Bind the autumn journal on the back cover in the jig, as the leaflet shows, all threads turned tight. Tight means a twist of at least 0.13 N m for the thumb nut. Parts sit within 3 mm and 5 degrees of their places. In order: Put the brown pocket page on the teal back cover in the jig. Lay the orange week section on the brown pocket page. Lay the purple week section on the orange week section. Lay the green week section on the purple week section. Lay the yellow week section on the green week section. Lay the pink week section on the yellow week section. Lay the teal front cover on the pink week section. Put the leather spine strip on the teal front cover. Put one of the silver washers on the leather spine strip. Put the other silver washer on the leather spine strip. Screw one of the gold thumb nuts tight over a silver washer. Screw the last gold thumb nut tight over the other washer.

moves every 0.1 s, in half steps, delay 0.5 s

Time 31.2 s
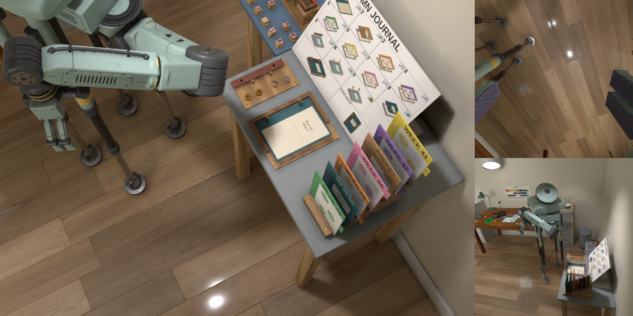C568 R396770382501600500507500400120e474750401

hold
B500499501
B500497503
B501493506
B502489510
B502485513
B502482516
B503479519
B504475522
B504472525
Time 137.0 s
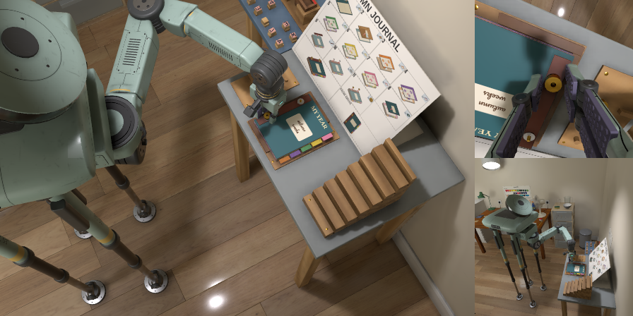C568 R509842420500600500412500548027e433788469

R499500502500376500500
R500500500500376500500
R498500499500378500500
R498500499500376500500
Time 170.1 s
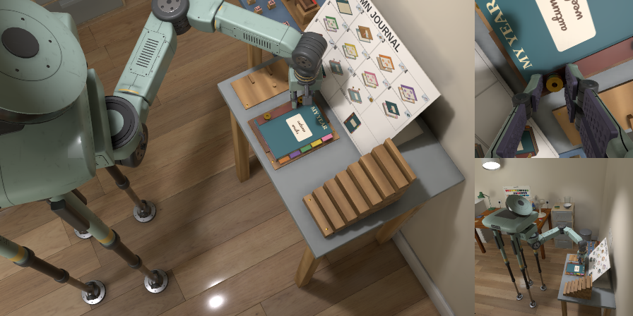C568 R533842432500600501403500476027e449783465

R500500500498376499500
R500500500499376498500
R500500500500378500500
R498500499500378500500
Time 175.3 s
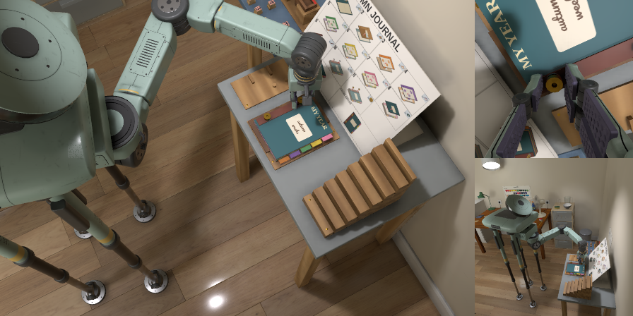C568 R533842432500600500403500476027e449783465

R498500499498376499500
R500500500498376499500
R500500500500376500500
R500498500500376500500
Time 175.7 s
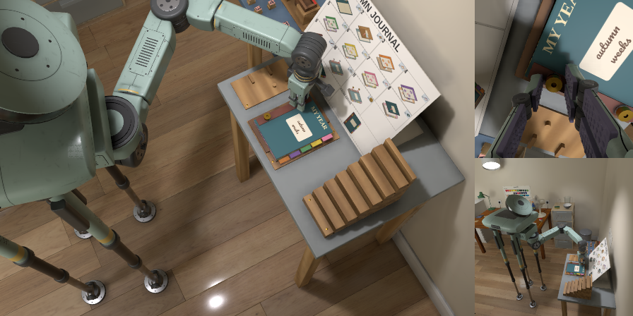C568 R533842432500600501458501409027e449781464

R499498498500376500500
R498500499500374500500
R500500500500378500500
R502500501501376498500e499486498
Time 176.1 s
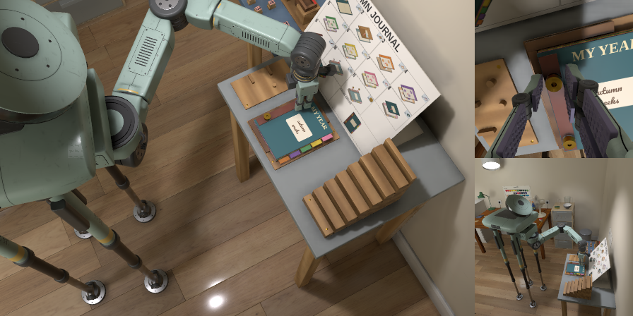C568 R533842432500600500545500411027e448778464

R501500498498394499473
R500500500498474499500
R500500500500566500500
R500500500502614501500
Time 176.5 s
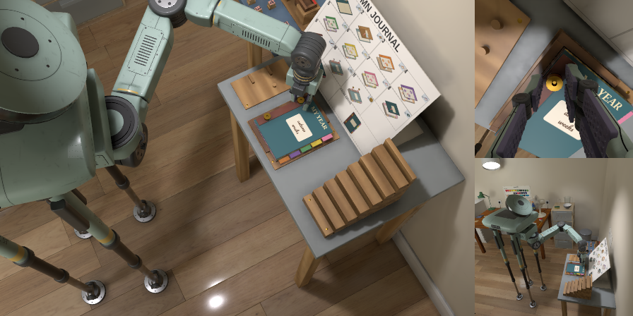C568 R533842432500600501598500480027e448773463

R500500500500626500500
R500500500500624500500
R500500500500624500500
R500500500500622500500
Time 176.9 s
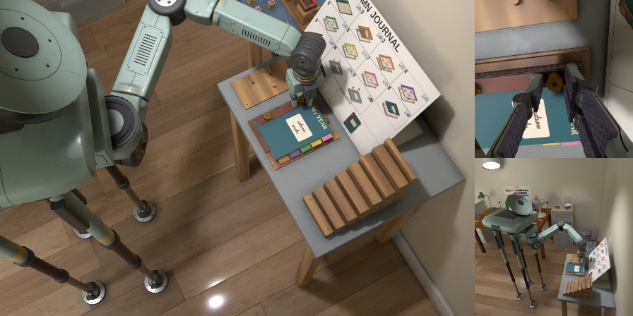C568 R533842432500600500598500522020e448773463

R500500500500624500500
R500500500502622501500
R500500500502622501500e501520502
R500500500502624501500
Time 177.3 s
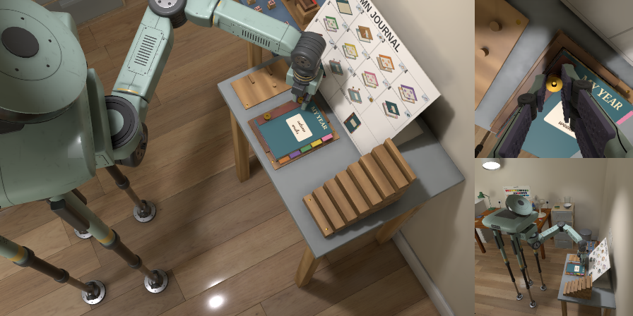C568 R533842432500600500578500438017e448777464

R500500500502626501500
R500500500502626501500
R500500500502622501500
R500500500502622501500
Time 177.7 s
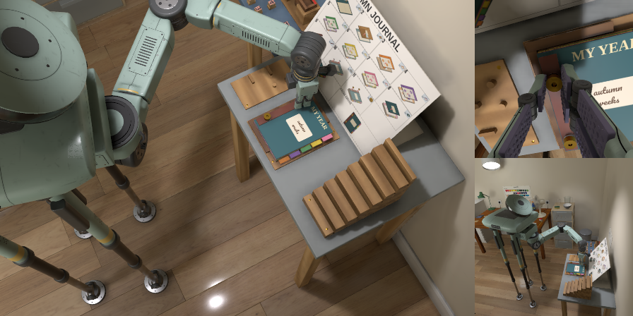C568 R533842432500600500501500400017e448780464

R500500500500624500500
R500500500500624500500
R500500500500624500500
R500500500502624501500
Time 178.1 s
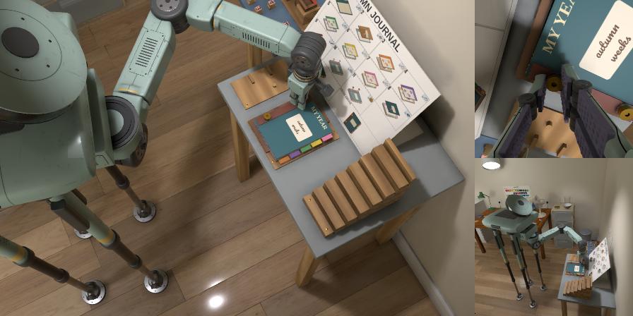C568 R533842432500600500422500437017e449783465

R500500500502622501500
R500500500500622500500e502514501
R500500500500624500500
R500500500502622501500
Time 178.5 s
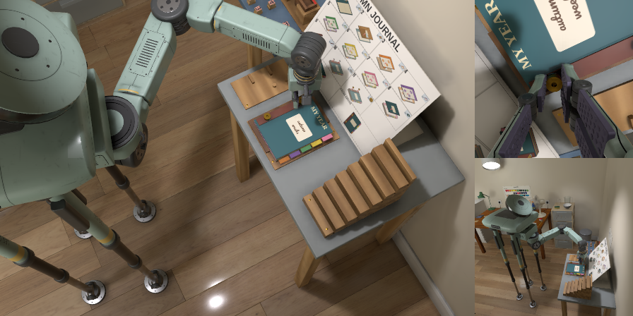C568 R533842432500600500402500522017e449785465

R500500500502616501500
R500500500502576501500
hold
R500500500500504500500
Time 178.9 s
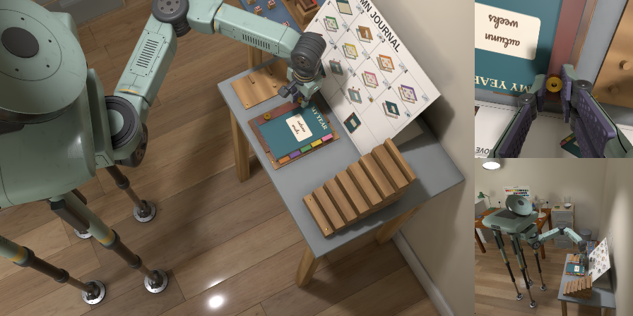C568 R533842432500600500456500590017e449787465

hold
hold
R500500500500450500510
R500500500500400500500
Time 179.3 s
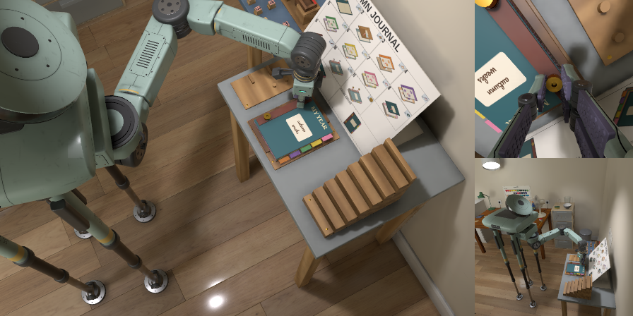C568 R533842432500600500520500598017e449788465

R500500500500376500500e500500500
R500500500500376500500
R502500499500376500500
R502498501500378500500
R500498500500378500500
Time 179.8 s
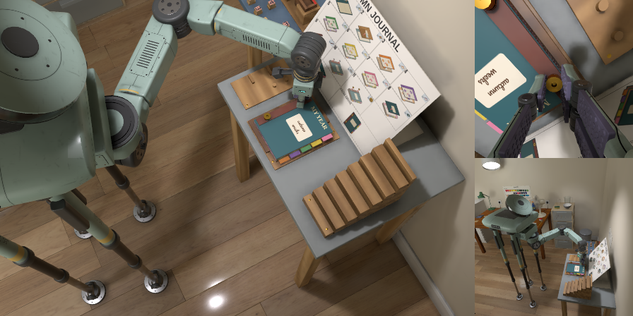C568 R533842432500600500497500600019e449787465

R500500500498378499500
R500500500499376498500
R499500502501374498500
R500500500500376500500
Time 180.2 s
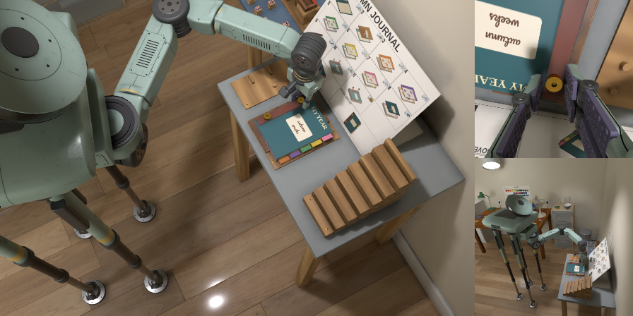C568 R533842432500600501420500560027e449786465

R500500500500376500500
R500498500498376499500
R498498499498378499500e498492499
R498500501500376500500
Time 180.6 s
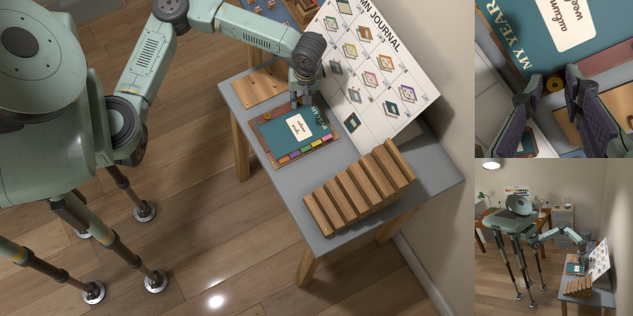C568 R533842432501600500403501476027e449783465

R500500500500376500500
R500498500500376500500
R500498500500376500500
R500500500500378500500
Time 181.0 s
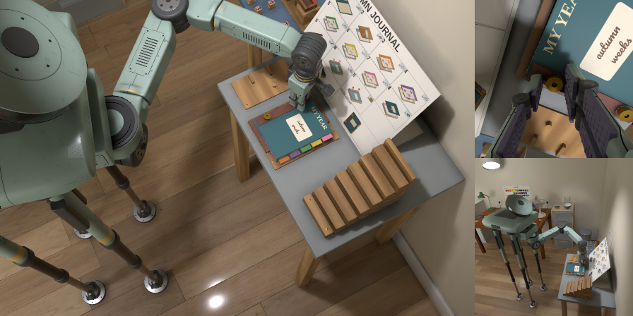C568 R533842432500600500458500409027e449781464

R500500500500378500500e499486498
R501500498499376498500
R501500498501376498500
R500498500500376500500
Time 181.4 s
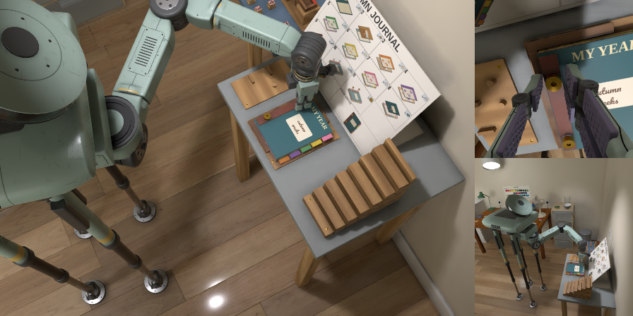C568 R533842432500600500546500411027e449777464

R500498500498392499473
R500500500498478499500
R500500500500566500500
R500500500502614501500e500526506
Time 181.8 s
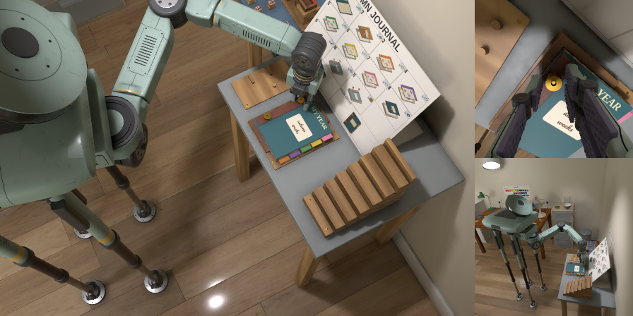C568 R533842432501600500598499479027e448774463

R499500502502624501500
R499500502500624500500
R499500502500626500500
R500500500500626500500
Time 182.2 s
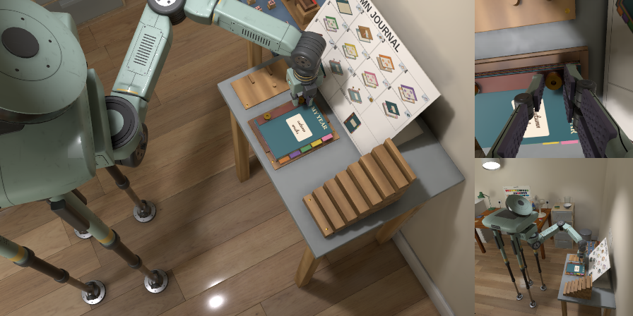C568 R533842432500600500598500522018e448772463

R500500500500622500500
R500500500502624501500
R500500500502624501500
R501500498502624501500
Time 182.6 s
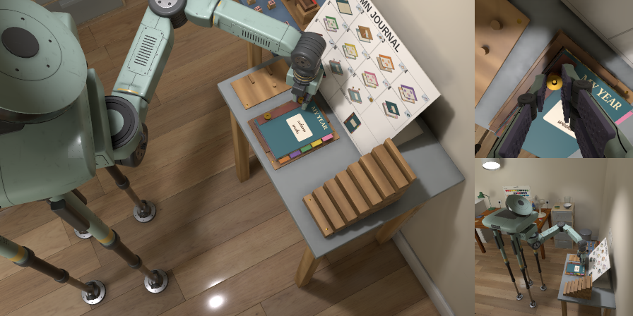C568 R533842432501600500578500438017e448777464

R501500498502624501500
R501500498502624501500e504518501
R501500498500622500500
R501500498500622500500
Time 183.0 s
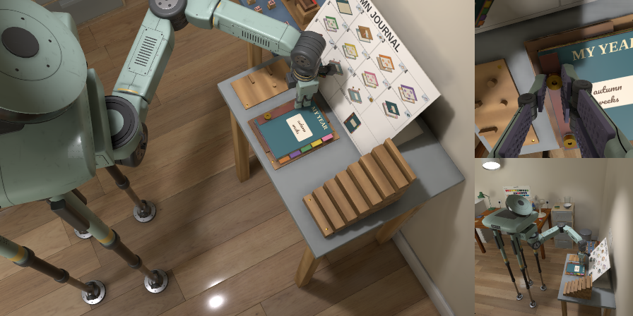C568 R533842432501600500500500400017e448780464

R501500498500626500500
R501500498502624501500
R501500498502624501500
R498502499500624500500
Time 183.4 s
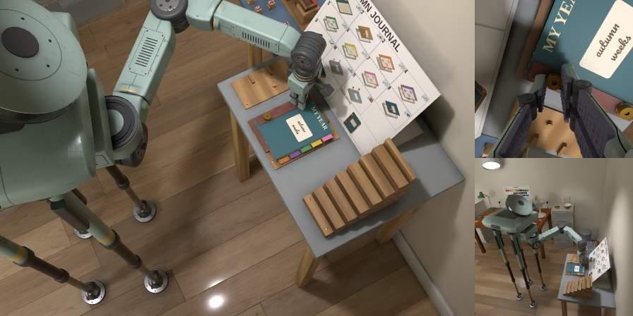C568 R533842432500600500423501437017e449783465

R498502499499622502500
R498502499499624502500
R498502499502624501500
R498502499502624501500e504514499
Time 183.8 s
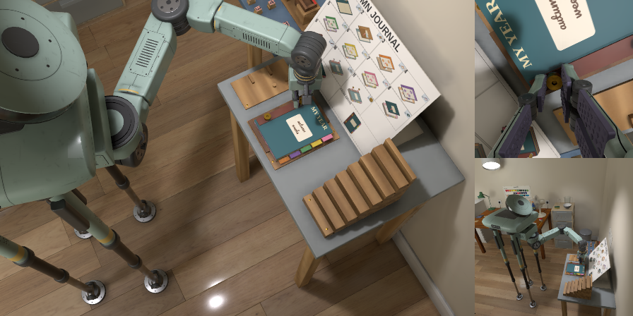C568 R533842432501600501402500522017e449785465

R498502499502616501500
R500500500499576502500
R500500500500530500500
hold
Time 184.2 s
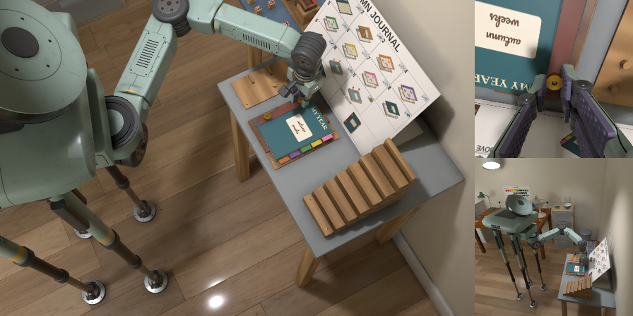C568 R533842432501600500455500589017e449787465

hold
R502500501500458500510
R502500501500414500500
R502500501500390500500
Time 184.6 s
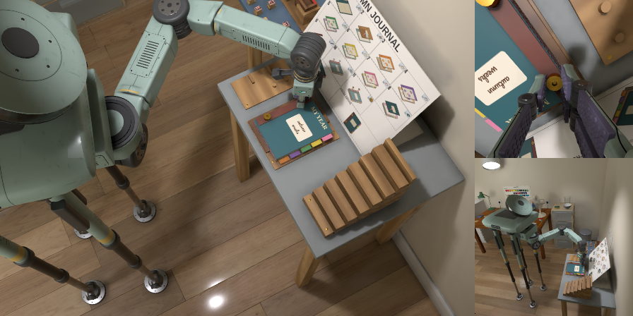C568 R533842432500600500519500598017e449788465

R499500502500392500500
R499500502498390499500
R500500500498392499500
R500500500500394500500
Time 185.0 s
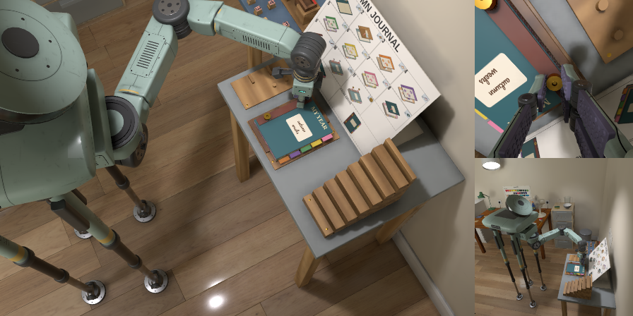C568 R533842432500600500501500600019e449788465

R500500500500400500500e500498500
R500500500500434500500
R500500500500476500500
hold
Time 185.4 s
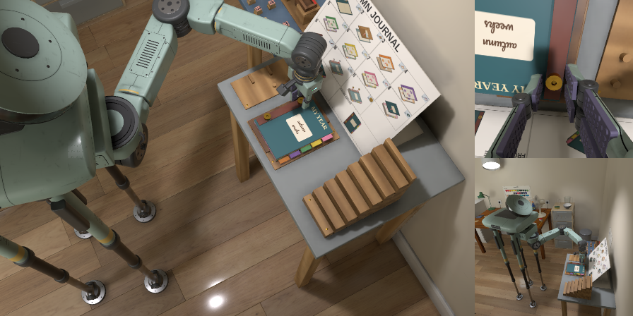C568 R533842432500600500429500570027e449786465

R500500500500500500473
hold
hold
hold
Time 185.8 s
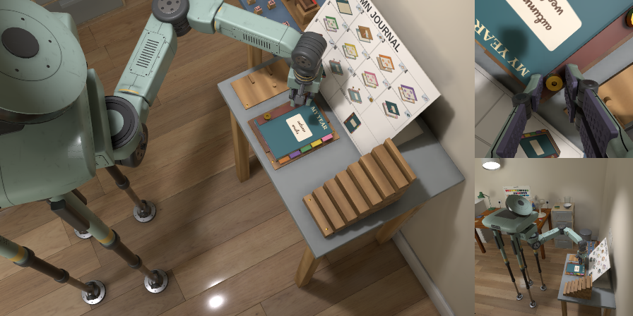C568 R533842432500600500402500521027e449785465

hold
hold
hold
hold
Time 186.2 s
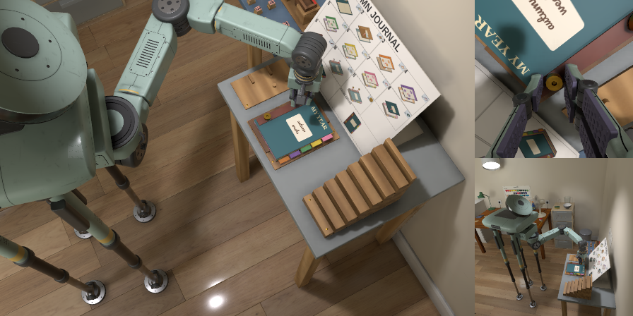C568 R533842432500600500402500520020e449785465

R500500500500508500500
R500500500500544500500
R500500500500584500500
R500500500500604500500
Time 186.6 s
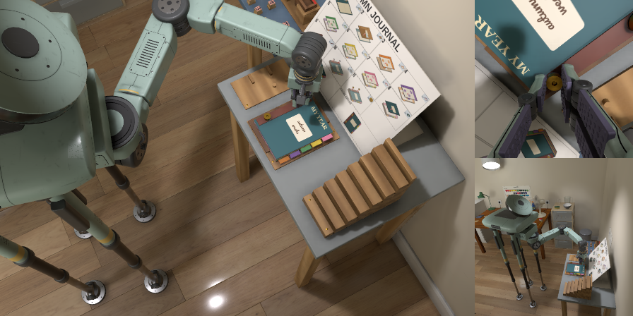C568 R533842432500600500402500520017e449785465

R500500500500608500500
R500500500500610500500
R500500500500610500500
R500500500502612501500
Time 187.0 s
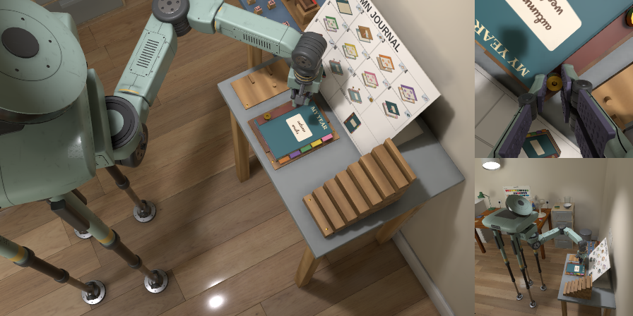C568 R533842432500600500408500540017e449786465

R501500502502606499500
R499500502500568500500
R499500502500524500500
hold
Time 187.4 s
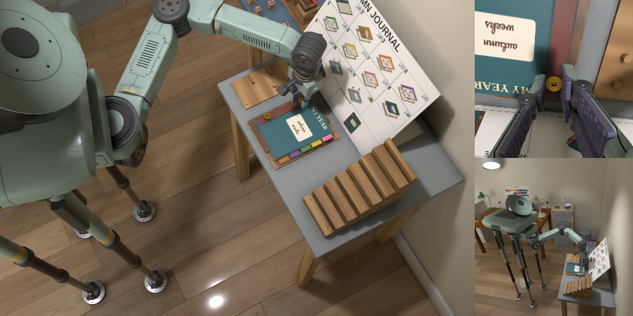C568 R533842432500600500462500592017e449787465

hold
R500500500500502500511
hold
R500500500
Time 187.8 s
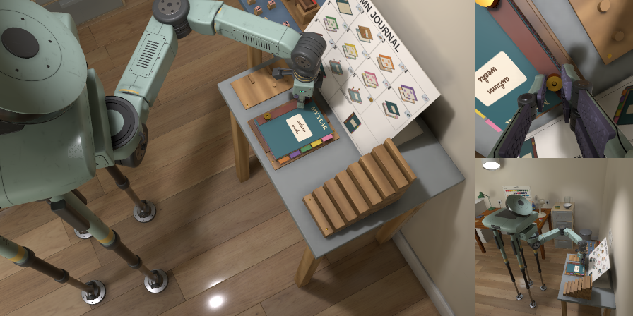C568 R533842432500600500519500598017e449788465

hold
R500488500502500499532
R498468499503500497500
R489448495506500487500
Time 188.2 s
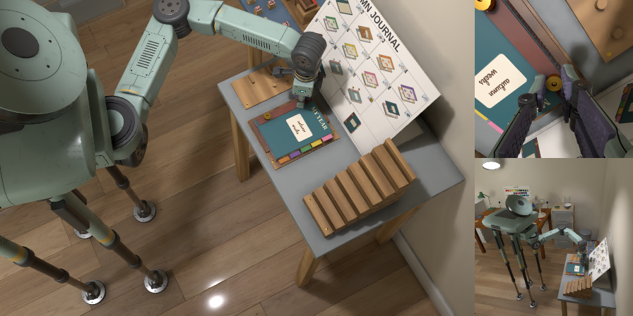C568 R533842432500600500520500598021e449788465

R476440489513500470500e442478514
R465436484519500458500e418480518
R461436482522500452500e410488517
R461440482523500450500e411492511
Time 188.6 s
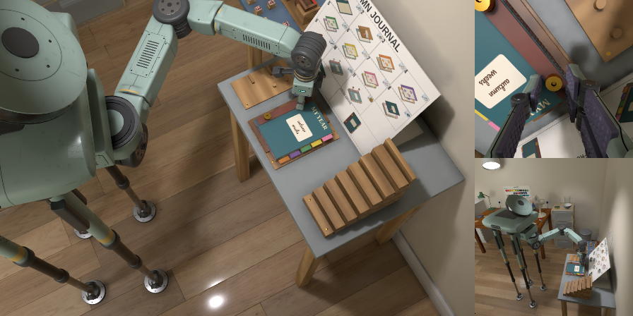C568 R533840432501600501521499598035e449786465

R461442482521500450500
R465448484519500458500
R472460488514500467500
R484476491510500480500
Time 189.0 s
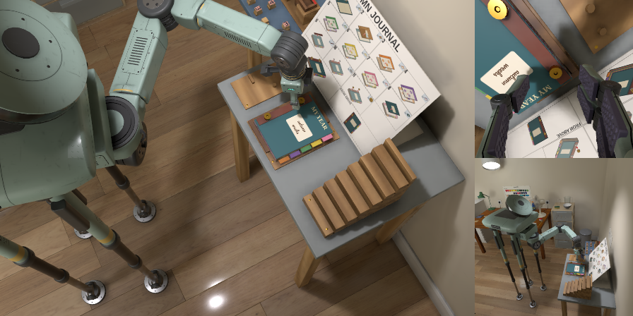C568 R528828429524597511519484597060e434782468

hold
R500498500501500498500
hold
hold
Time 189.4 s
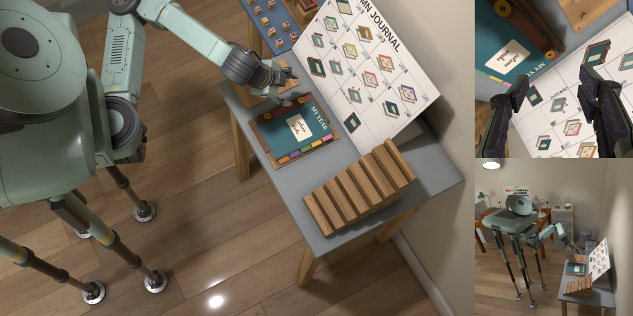C568 R520816426554581525510465593060e418781469

hold
hold
hold
hold
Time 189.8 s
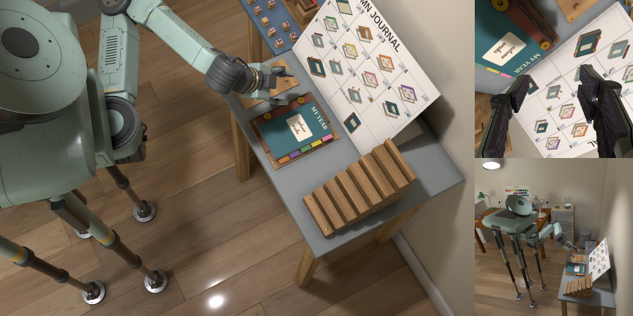C568 R519814425559576527508462592060e417781469

hold
hold
hold
hold
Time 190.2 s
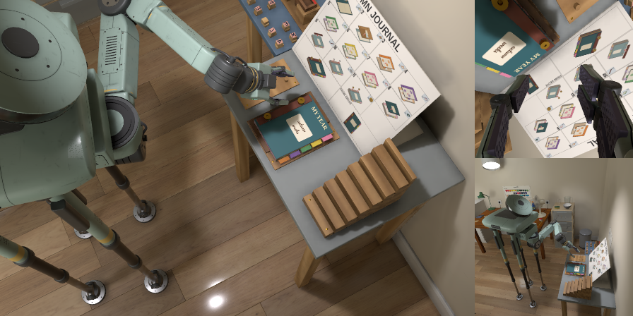C568 R519814425559576527508462592060e417781469

hold
hold
hold
hold
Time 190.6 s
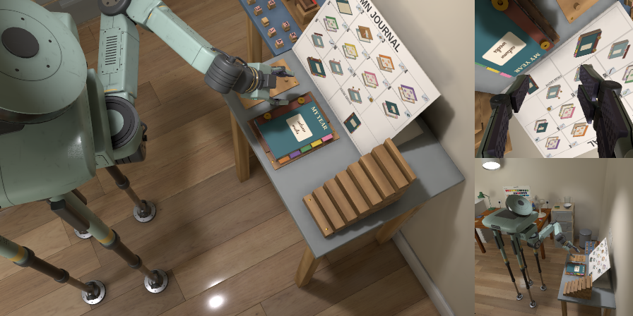C568 R519814425559576527508462592060e417781469

done
